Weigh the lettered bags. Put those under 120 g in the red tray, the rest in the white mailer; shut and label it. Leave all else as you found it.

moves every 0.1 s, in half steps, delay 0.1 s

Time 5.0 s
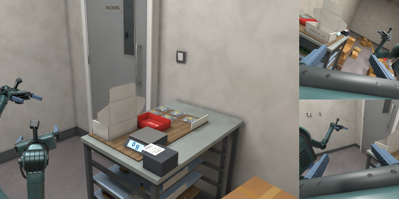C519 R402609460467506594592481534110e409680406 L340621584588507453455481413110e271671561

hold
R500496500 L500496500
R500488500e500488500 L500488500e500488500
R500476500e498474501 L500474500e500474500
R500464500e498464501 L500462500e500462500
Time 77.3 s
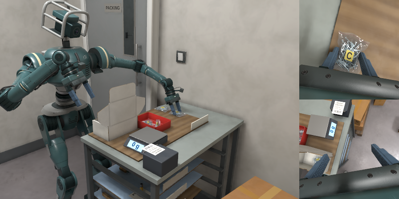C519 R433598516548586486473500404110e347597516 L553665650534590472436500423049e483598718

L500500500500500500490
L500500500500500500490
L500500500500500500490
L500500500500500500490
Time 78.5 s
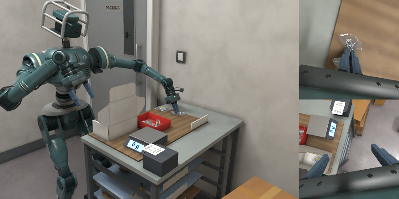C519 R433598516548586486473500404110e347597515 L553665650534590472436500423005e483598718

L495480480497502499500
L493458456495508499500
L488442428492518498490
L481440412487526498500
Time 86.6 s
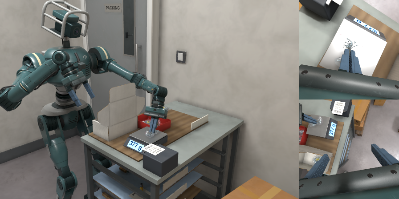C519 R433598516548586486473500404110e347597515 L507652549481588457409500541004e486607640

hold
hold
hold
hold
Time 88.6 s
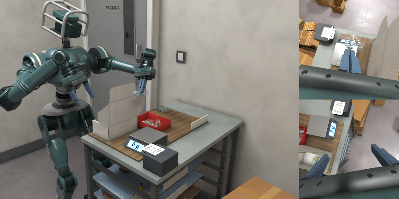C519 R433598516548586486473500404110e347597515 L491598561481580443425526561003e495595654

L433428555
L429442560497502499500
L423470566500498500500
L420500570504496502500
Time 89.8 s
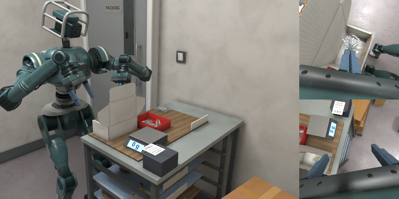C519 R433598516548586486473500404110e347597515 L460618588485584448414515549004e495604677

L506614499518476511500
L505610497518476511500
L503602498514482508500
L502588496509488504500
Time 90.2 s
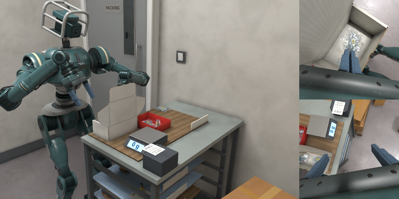C519 R433598516548586486473500404110e347597515 L461642588486589457406502535004e491614680

L501566497504494502500
L501546497501498502539
L502524499
L500508500
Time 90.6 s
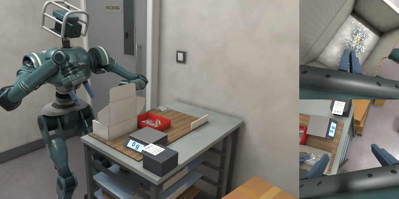C519 R433598516548586486473500404110e347597516 L461656587486590459405500532010e488619681

L500500500
hold
hold
hold
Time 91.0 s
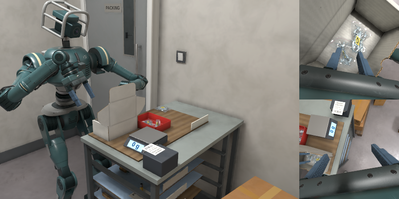C519 R433598516548586486473500404110e347597516 L461656587486590459405500532043e488620681

hold
hold
hold
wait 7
L500466504
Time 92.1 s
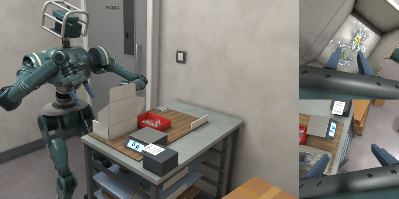C519 R433598516548586486473500404110e347597515 L461656587486590459405500532043e488620681

L502434511500498500500
L508422521502486503500
L511430531502472508540
L516450544503466510540
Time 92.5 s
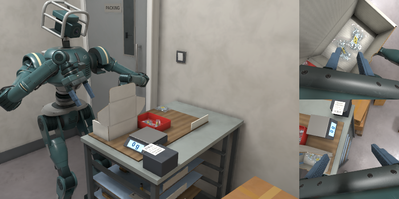C519 R433598516548586486473500404110e347597515 L462643590487590459403498525043e490616681

L523474551504464511540
L531492554506462510540
L536500551505462509540
L541506546506462506537
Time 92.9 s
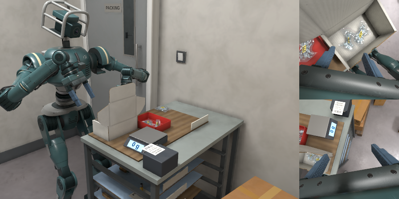C519 R433598516548586486473500404110e347597515 L467638601492591458400491498076e491610691

L541508543507462505500
L540508541507462505500
L541508539506462503500
L541510539506462503500
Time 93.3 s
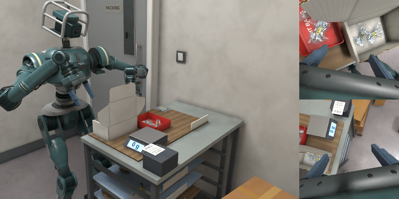C519 R433598516548586486473500404110e347597516 L476639610500592461406488469108e489606702

L538510538508462502500
L538510538508462502500
L537510536507462500500
L537510536509460499500
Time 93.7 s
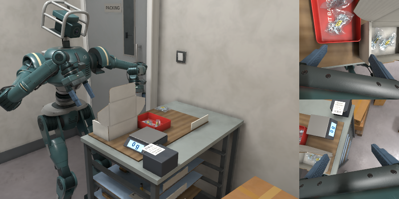C519 R433598516548586486473500404110e347597516 L484641618509594468418488444108e487602709

L536510534508462498500
L536510534506462499500
L536510534506462499500
L536508534508462498500
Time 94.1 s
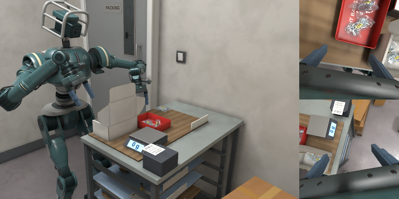C519 R433598516548586486473500404110e347597515 L492643626518596476438492422108e486599713

L535508533507462496500
L534510534507462496500
L532510535507462496500
L533510536507460496500
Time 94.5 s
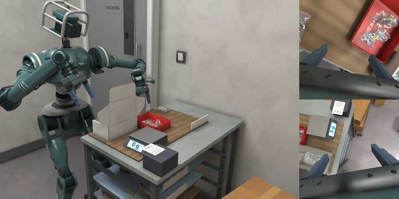C519 R433598516548586486473500404110e347597515 L499645633525596487462498408108e485597715

L534510534504462495500
L533510532504462495500
L534510534504462495500
L532510535506462494500
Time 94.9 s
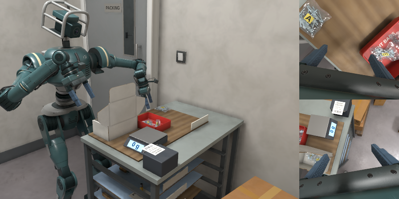C519 R433598516548586486473500404110e347597515 L506647641531595499490502401108e485597716

L532510535505462493500
L529512534503462494500
L530512536503462494500
L530512536503462494500
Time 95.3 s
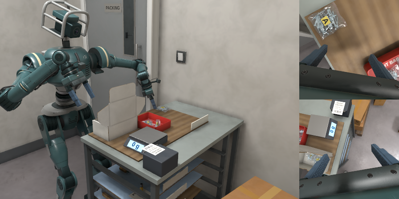C519 R433598516548586486473500404110e347597515 L513650648534594510518504402108e484597717

L529514534503462494500
L527516535500462493500
L527516538500462493500
L526516540500462493500
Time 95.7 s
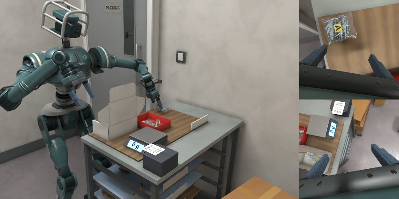C519 R433598516548586486473500404110e347597515 L519653656534592521545504411108e484597717

L526518540500462493500
L523520540500466493500
L520520535500472493500
L513514522500484496500
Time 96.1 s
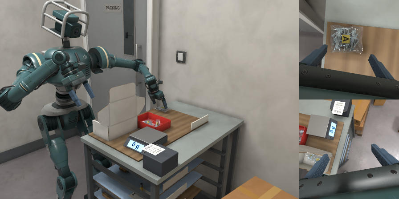C519 R433598516548586486473500404110e347597515 L524657664532590530567501426108e483597718

hold
hold
hold
hold
L509516516
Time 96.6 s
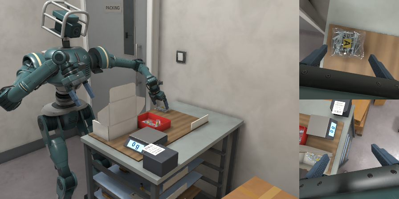C519 R433598516548586486473500404110e347597515 L525658666532589532571500429108e483597719

L518534531
L520538535
L518530527
L509516516
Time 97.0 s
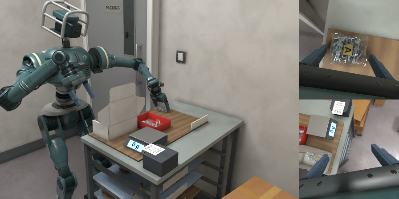C519 R433598516548586486473500404110e347597515 L528663671532589532570500429108e482595721

L503504505
hold
L500500500500500500460
L500500500500500500460
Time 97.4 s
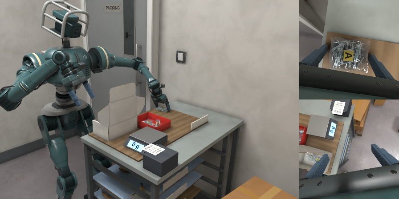C519 R433598516548586486473500404110e347597515 L529665673532589532570500429108e482595721

L500500500500500500460
L500500500500500500490
L500500500500500500490
L500500500500500500490
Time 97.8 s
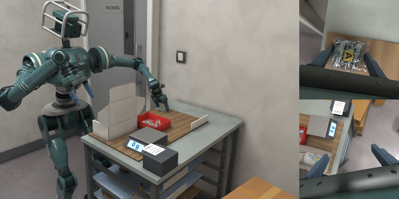C519 R433598516548586486473500404110e347597515 L529665673532589532570500429086e482595721

L500500500500500500490
L500500500500500500490
L500500500500500500490
L500500500500500500490
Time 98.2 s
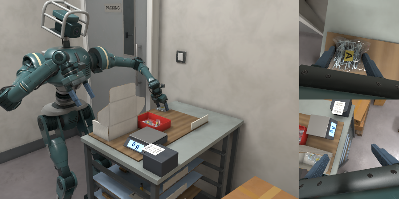C519 R433598516548586486473500404110e347597515 L529665673532589532570500429068e482595721

L500500500500500500490
L500502500500500500490
L500502500500500500490
L500502500500500500490
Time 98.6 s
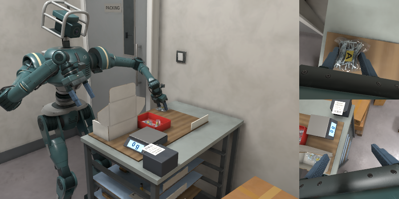C519 R433598516548586486473500404110e347597515 L529665673532589532570500429049e482595721

L500500500500500500490
L500500500500500500490
L500500500500500500490
L500502500500500500490
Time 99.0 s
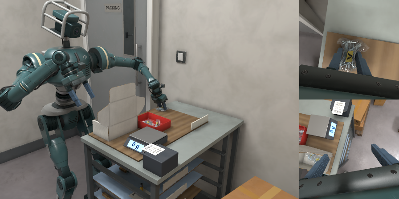C519 R433598516548586486473500404110e347597515 L529665673532589532570500429031e482595721

L500502500500500500490
L500500500500500500490
L500500500500500500490
L500500500500500500493
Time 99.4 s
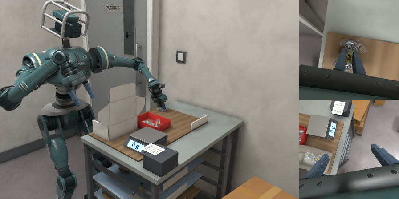C519 R433598516548586486473500404110e347597515 L529665673532589532570500429014e482595721

L500500500500500500494
hold
hold
hold
hold
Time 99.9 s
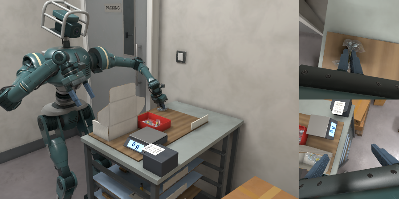C519 R433598516548586486473500404110e347597515 L529665673532589532570500429008e482595721

hold
hold
hold
hold
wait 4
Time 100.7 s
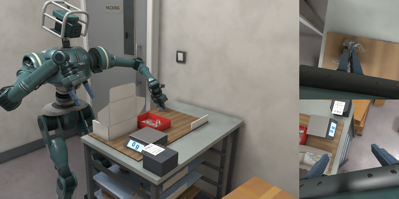C519 R433598516548586486473500404110e347597515 L529665673532589532570500429008e482595721

hold
hold
hold
hold
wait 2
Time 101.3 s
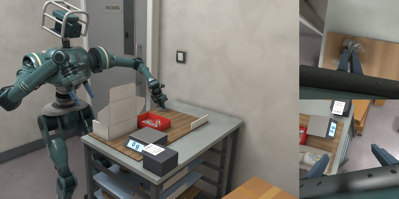C519 R433598516548586486473500404110e347597515 L529665673532589532570500429008e482595721

hold
hold
hold
hold
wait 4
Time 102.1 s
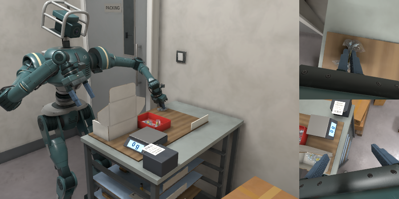C519 R433598516548586486473500404110e347597515 L529665673532589532570500429008e482595721

hold
L501498497
L502478476497502499500
L508458449493504495500
